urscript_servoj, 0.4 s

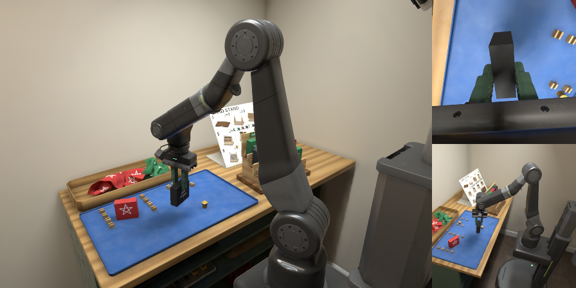R joints -21 25 96 1 56 -94, 484 94 144, 5 3 -100, 91 41 6, 26. Torso joints 403. Base. Camera -268 495 618, 75 -56 -36, -60 -80 -2
servoj([-0.3642, 0.4282, 1.6822, 0.0096, 0.9754, -1.6385])
rq_move(194)
set_torso([0.403])
set_base([0.000, 0.000, 0.0000])

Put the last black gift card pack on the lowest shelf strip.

servoj([-0.0802, 0.3165, 1.7507, 0.0245, 1.0019, -1.8083])
rq_move(255)
set_base([0.000, 0.000, -0.0002])
